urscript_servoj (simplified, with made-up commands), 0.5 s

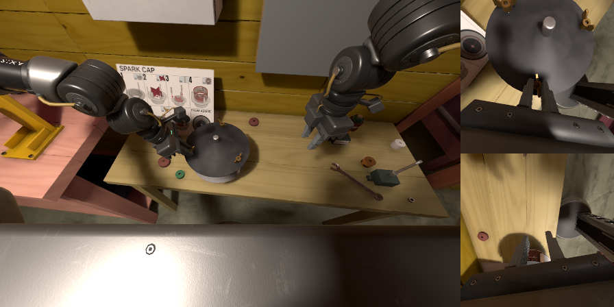R joints 129 35 -116 136 -66 20 89, 390 -230 257, 0 0 -100, -99 -16 0, 34. L joints 105 41 -111 138 -51 -9 -69, 405 146 172, 13 -41 -90, -95 -31 0, 16. Torso joints 697. Base. Camera 119 0 618, 53 0 -85, 0 -100 0
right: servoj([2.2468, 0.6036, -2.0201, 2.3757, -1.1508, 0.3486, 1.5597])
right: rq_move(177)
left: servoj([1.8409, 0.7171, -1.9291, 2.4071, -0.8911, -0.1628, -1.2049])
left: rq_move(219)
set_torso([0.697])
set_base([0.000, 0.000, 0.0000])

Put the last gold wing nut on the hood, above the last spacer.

right: servoj([2.2466, 0.6049, -2.0207, 2.3754, -1.1510, 0.3482, 1.5581])
left: servoj([1.8404, 0.7073, -1.9261, 2.3985, -0.8930, -0.1593, -1.2018])
left: rq_move(255)
set_base([0.000, 0.000, -0.0003])
